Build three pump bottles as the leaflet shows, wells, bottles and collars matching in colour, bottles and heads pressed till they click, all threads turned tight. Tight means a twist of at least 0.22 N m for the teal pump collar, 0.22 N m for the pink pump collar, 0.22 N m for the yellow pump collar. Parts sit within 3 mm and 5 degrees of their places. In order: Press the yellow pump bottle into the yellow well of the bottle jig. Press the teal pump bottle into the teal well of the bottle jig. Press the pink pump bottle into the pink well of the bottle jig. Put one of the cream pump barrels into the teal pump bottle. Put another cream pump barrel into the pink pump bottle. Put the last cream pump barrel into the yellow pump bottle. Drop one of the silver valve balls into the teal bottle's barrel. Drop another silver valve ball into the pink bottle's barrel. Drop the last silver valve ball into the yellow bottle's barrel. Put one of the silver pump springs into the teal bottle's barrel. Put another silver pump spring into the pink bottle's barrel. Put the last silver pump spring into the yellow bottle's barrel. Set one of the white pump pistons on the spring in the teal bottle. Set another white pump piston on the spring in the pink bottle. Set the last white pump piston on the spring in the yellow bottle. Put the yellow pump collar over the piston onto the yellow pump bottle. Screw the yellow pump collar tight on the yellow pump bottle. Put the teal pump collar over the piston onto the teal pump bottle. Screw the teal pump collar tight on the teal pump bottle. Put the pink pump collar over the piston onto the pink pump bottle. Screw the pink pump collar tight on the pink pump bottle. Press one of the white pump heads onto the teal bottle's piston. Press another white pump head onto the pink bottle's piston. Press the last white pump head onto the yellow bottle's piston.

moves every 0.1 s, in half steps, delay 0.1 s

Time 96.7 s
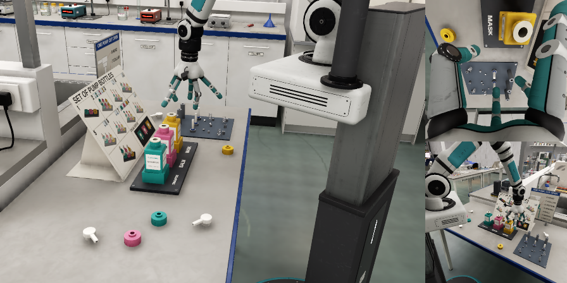C525 R479616587498600502454497589084t500444647i610464632m528539647r473537646l387463629e525470549

R520504522501544498500t500510499m494491489r506491489
R522504523501544498500t500511495m494492491r506492492
R522504523500544500500t500511491m494492495r506492496
R519504524499544502500t500511489m494491498r506492499
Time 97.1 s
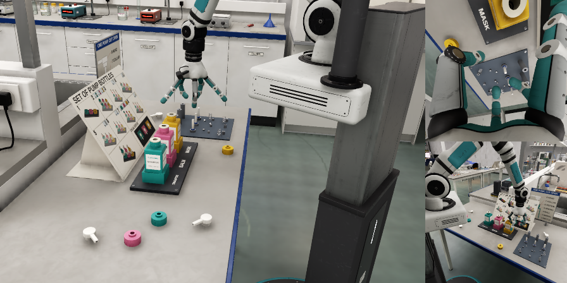C525 R483617593500600502487498599056t500456645i610464632m519527635r481525634l387463629e527471552

R519506524498544499500t500510491m496494499r503496500
R519506524498544499500t500510495m497495500r503496500
R520508522500544500500t500508498m497496500r502496500
R518508521500544500500t500506499r502497500
